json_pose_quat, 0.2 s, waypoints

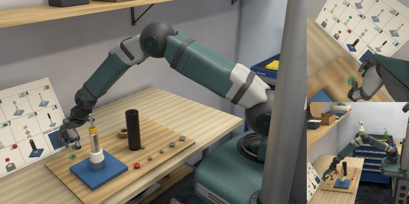R 669 286 51, -16 11 -98, 97 18 -14, 21, tips 17 21 107, 17 72 108, 6 43 74. Base. Camera -250 625 665, 70 -57 -43, -65 -76 -5
{"arm": {"position": [0.669, 0.286, 0.051], "rotation": [0.096, -0.641, -0.762, 0.008], "gripper": 0.021, "thumb": [0.017, 0.021, 0.107], "index": [0.017, 0.072, 0.108], "middle": [0.006, 0.043, 0.074]}, "base": [0.000, 0.000, 0.000]}

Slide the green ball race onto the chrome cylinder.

{"arm": {"position": [0.669, 0.285, 0.036], "rotation": [0.099, -0.642, -0.760, 0.009], "gripper": 0.022, "index": [0.016, 0.072, 0.108]}}
